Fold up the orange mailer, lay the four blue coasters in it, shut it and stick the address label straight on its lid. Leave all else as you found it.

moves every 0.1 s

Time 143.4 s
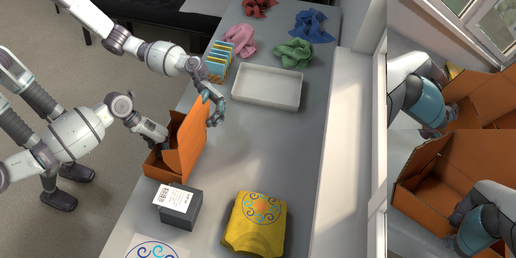C548 R466763460500600500595500470000t522546652i530564653m506562653e348721398 L510744480465529411407501537007t523450649i530424653m506421653e411743602

L495502490498501502500t498521506i500490503
L495502488497500501500t498522505i501490502m500494502
L496503488497500501500t499516502i500497500
L495507488497500501500t500511501i500501499m500499500
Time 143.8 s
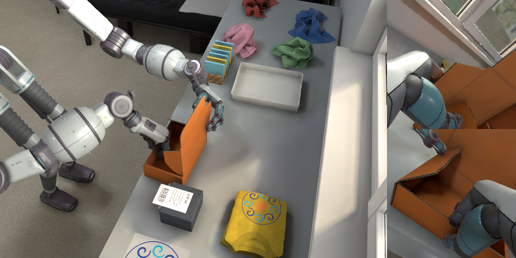C548 R466763460500600501595500470000t522546652i530564653m506563654e348721398 L508745476464525410407500537036t521471654i530414655m506415655e410744599

L495509488497500502500i500503499m500501500
L495510487497500502500t500504501m500502500
L497510490t499501500
L497512493t499498500
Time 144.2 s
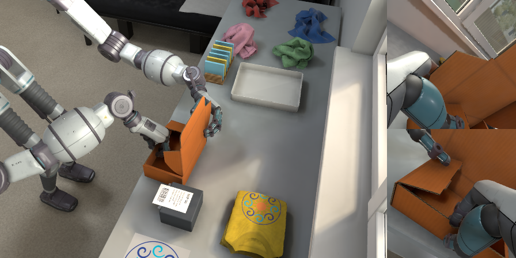C548 R466763460500600501595500470000t522546652i530564653m506563654e348721398 L506748472463521409407500538039t522476654i530416655m506416655e408746594

L498513494t499496499m500501499
L498513494t499495499
L499509496t498494499m500502499
Lt498495499
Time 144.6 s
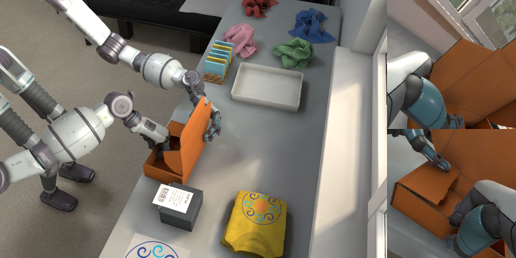C548 R466763460500600501595500470000t522546652i530564653m506563654e348721398 L506752470463521409407500538035t522471654i530416655m506416654e407747592

Lt498495500
Lt497495500
Rt500514496i499492497m500496498
R500502500t500505499i500497499m500499499 Lt497496499i499501500m500503499
